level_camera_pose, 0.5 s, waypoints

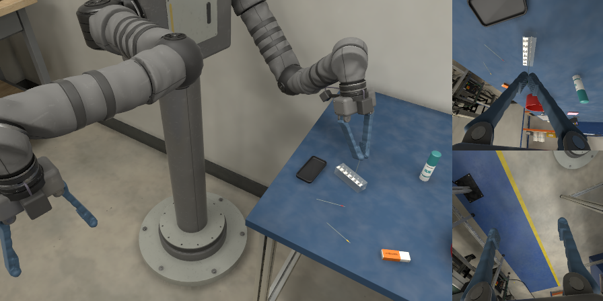R -299 561 375, 0 100 0, 72 0 70, 124. L 351 681 721, 21 88 -42, 89 0 45, 0. Camera 784, 0 68 73, 100 0 0
R425640344500600500572500570124 L588670430521588458589500545000

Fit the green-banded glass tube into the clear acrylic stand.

L588673430521588458589500545000
